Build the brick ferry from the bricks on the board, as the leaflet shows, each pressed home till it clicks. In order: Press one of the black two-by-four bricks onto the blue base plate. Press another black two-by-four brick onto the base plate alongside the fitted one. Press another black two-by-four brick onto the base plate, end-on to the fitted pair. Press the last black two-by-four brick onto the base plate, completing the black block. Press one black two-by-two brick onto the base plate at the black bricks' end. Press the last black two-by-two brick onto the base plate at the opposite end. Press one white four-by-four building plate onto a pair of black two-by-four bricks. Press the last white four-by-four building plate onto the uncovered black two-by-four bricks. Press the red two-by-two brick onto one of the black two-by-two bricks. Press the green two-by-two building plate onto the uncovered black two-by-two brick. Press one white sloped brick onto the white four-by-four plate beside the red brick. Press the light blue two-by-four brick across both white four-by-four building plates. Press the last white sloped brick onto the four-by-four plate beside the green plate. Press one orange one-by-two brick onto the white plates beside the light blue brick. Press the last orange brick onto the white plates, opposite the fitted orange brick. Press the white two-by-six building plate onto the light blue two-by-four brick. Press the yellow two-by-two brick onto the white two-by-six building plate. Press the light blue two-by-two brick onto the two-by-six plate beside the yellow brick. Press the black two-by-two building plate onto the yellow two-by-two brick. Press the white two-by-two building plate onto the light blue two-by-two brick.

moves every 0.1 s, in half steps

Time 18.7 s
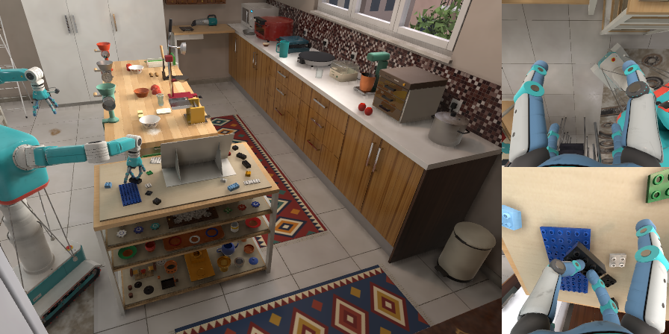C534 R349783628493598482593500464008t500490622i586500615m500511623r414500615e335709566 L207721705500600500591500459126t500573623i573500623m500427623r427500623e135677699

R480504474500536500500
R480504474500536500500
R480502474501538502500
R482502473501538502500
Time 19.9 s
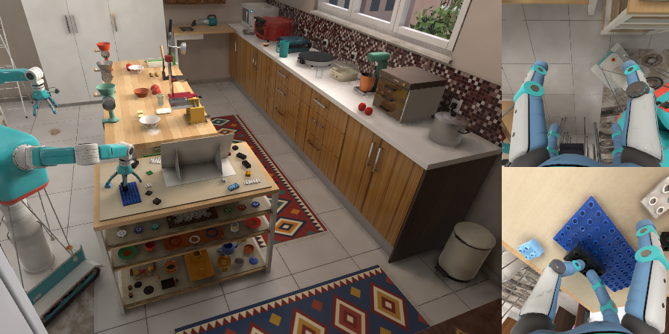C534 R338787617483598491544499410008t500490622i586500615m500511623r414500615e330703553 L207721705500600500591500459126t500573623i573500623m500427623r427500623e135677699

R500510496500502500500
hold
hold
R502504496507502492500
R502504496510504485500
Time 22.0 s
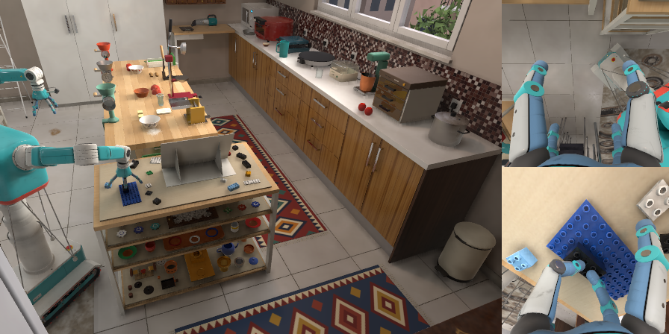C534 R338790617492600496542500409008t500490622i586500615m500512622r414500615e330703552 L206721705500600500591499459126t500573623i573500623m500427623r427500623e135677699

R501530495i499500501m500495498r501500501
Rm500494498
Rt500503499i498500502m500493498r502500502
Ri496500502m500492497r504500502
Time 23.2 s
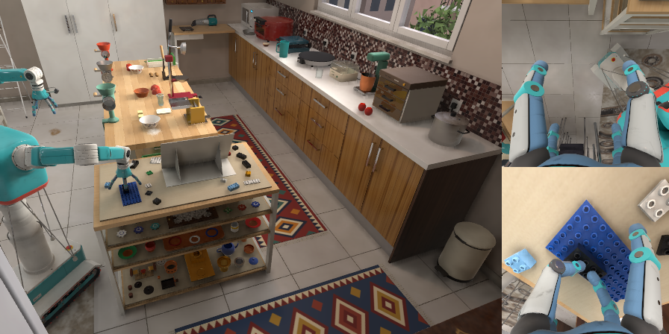C534 R338791618492600496542500409009t500491621i580500620m500513621r420500620e330704552 L206721705501600500591499459126t500573623i573500623m500427623r427500623e135677699

hold
hold
R503524494i501500499m500492498r499500499
R503516494t500499501i508500495m500497500r492500495
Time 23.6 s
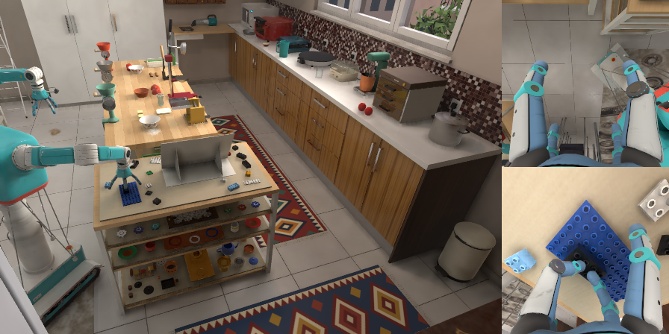C534 R338791618492600496542500409008t500491621i580500620m500513621r420500620e330704552 L206721705500600500591499459126t500573623i573500623m500427623r427500623e135678699

R501508495t500495502i513500492m500502502r487500492
R501502495t500494502i513500491m500504502r487500491
R501492495t500493502i510500492r490500492
R500486493t500494502m500505502
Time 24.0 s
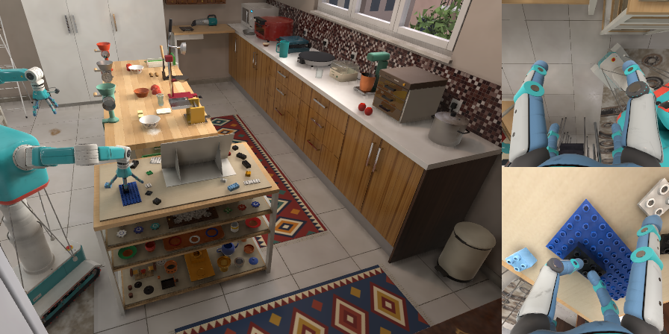C534 R338790617491599495542500409016t500486623i592500612m500515623r408500612e330703552 L207721705500600500591500459126t500573623i573500623m500427623r427500623e135678699

R505488488499500505500t500497500i503500497m500502500r497500497
R507496484496500509500t500505500i504500497m500496500r496500497
R510504481494500510500m500494500
R510508481494500510500
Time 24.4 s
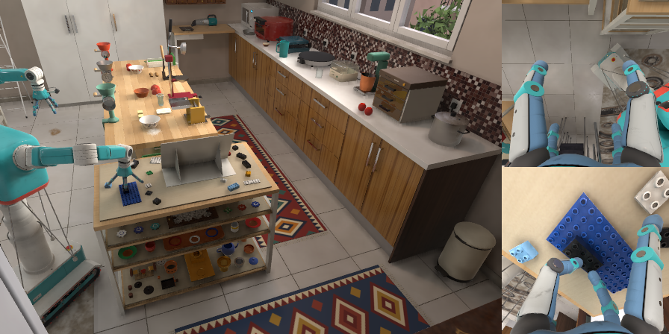C534 R339788615486599493542500409013t500487623i593500611m500514624r407500611e329703551 L207721705500600500591500459126t500573623i573500623m500427623r427500623e135677699

R508506486t500506500m500494500
R505504493499500503500t500505500m500494500
R501504495t500506500m500494500
Rt500506499m500494499
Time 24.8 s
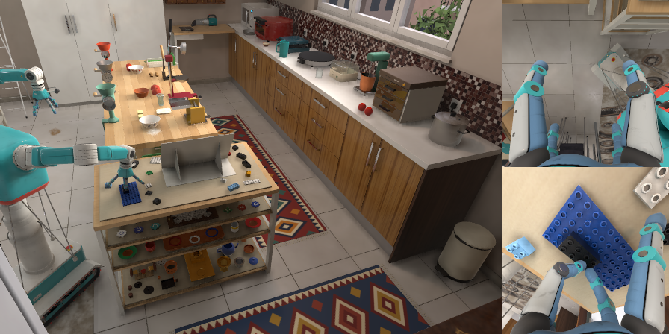C534 R340788614483598491542499409001t500493624i595500610m500508624r405500610e329703551 L207721705500600500591500459126t500573623i573500623m500427623r427500623e135677699

Rt500504498m500493497
Rt500509495i499500501m500486492r501500501
R501508497i495500504r505500504
R501514497t500504498i494500505m500494497r506500505
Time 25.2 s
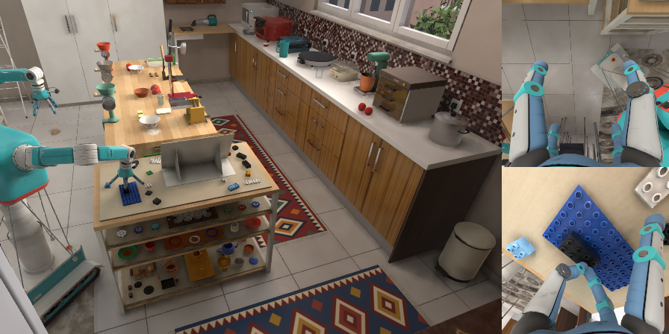C534 R339788614483598491542499409000t500496623i594500611m500505623r406500611e329703551 L207721705500600500591500459126t500573623i573500623m500427623r427500623e135677699

R502520496t500503498i496500503m500495497r504500503
R501522495
R501526495t500505497i500500499m500492495r500500499
R500534493t500509495i501500499m500484490r499500499
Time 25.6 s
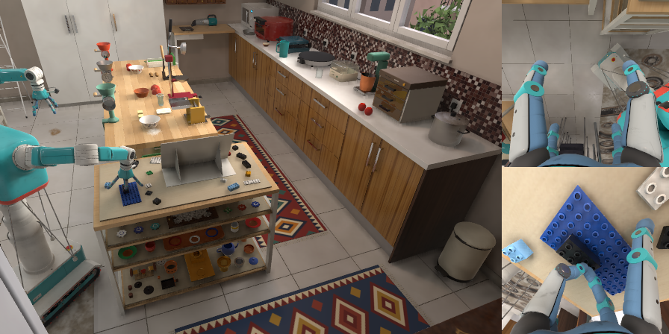C534 R340790614483598492542500409000t500497622i587500616m500504622r413500616e330704552 L206721705500600500591499459126t500573623i573500623m500427623r427500623e135677699

R501534495t500513493i501500499m500480487r499500499
R501534495499500503500t500512493i499500500r501500500
hold
hold
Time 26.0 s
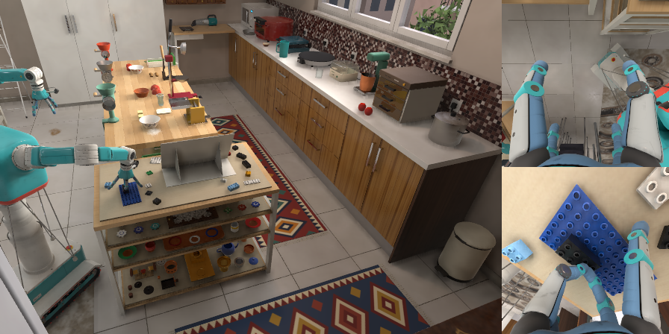C534 R340791614483598492541500409000t500497622i583500619m500504622r417500619e330704552 L206721705501600500591499459126t500573623i573500623m500427623r427500623e135677699

Ri502500499r498500499
R500528496
R500518496
R500508496
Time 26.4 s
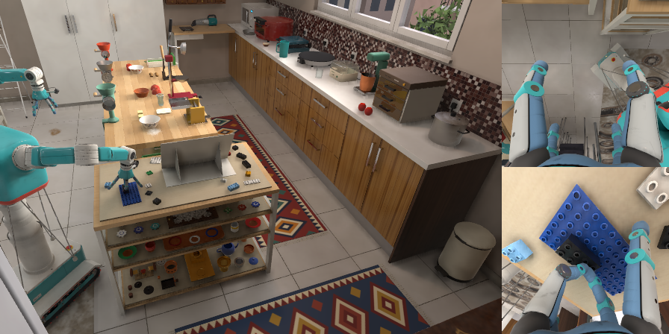C534 R340791614483598491541499409000t500497622i584500618m500504622r416500618e330704552 L206721705500600500591499459126t500573623i573500623m500427623r427500623e135678699

R500500496
R501494495
R501490495
R497492502t500512493m500482488
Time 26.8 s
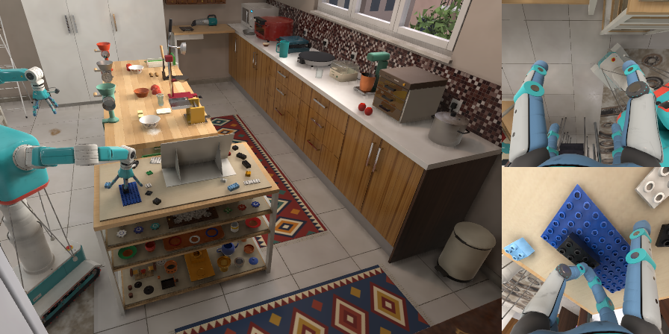C534 R340789614482598491542499409000t500496622i585500618m500504623r415500618e330703552 L207721705500600500591500459126t500573623i573500623m500427623r427500623e135677699

R490498515t500513492m500480487
R487502526
R486504531
R488508523m500480486
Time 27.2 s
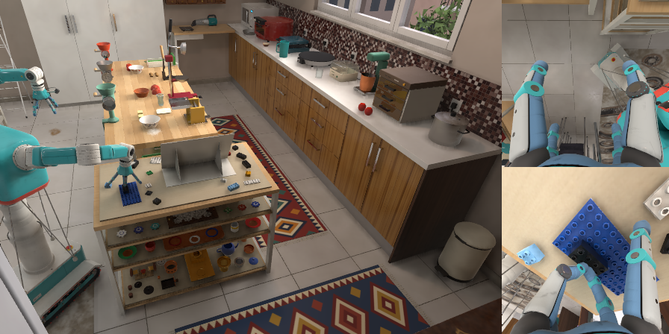C534 R337788619482598491542499409000t500497623i585500618m500504623r415500618e331705555 L207721705500600500591500459126t500573623i573500623m500427623r427500623e135677699

R494514510
R500520500t500506496i497500502m500489493r503500502e514516540
R501522495t500502498i499500500m500496497r501500500
R501524495t500504498i503500498m500492496r497500498
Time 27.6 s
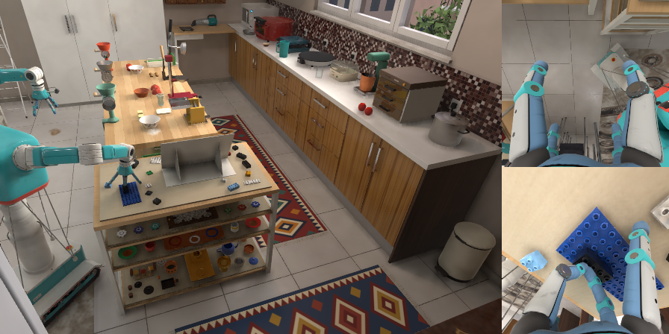C534 R336790621483598492542500409000t500496622i583500619m500504623r417500619e332706557 L206721705500600500591500459126t500573623i573500623m500427623r427500623e135677699

R500530496t500509495m500485491
R500534496t500512492i504500497m500481487r496500497
Ri501500499m500480487r499500499
Rt500512493
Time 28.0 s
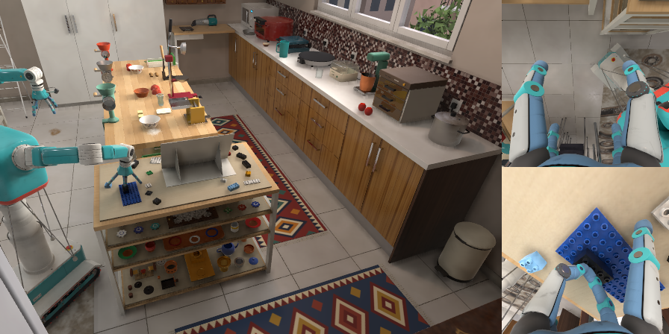C534 R336791621483598492541500409000t500497621i586500617m500504622r414500617e332706557 L206721705501600500591499459126t500573623i573500623m500427623r427500623e135677699

Ri497500502m500481488r503500502
Ri495500503r505500503
R500526493
R500518493
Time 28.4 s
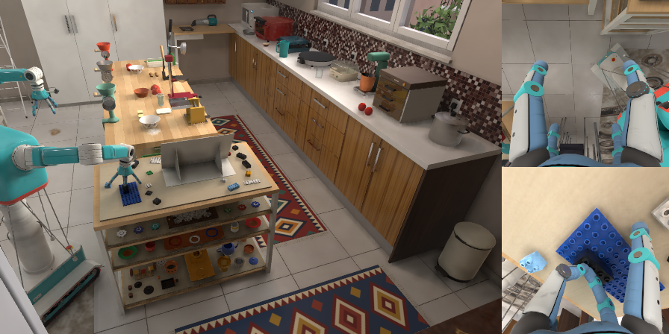C534 R336791621483598492541500409000t500497622i582500619m500504622r418500619e332706557 L206721705500600500591499459126t500573623i573500623m500427623r427500623e135678699

R500510493i498500501r502500501
R500500493i498500501r502500501
R500492493
R501488495i498500501m500480487r502500501
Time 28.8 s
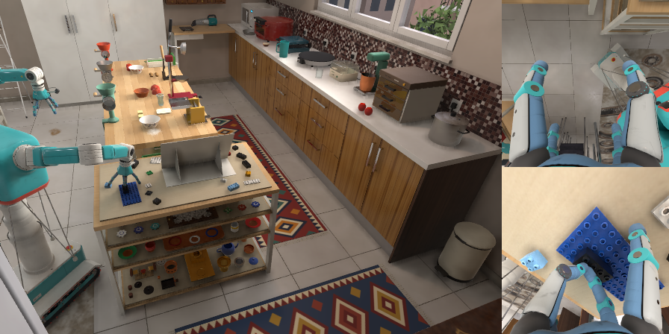C534 R336790621482598491542499409000t500497622i580500620m500505623r420500620e332706556 L207721705500600500591500459126t500573623i573500623m500427623r427500623e135678699

R501484502502502499500
R499482514501508497500
R497484534502514496500t500511493i501500499m500482488r499500499
R494494557503520494500t500502497i508500495m500493494r492500495
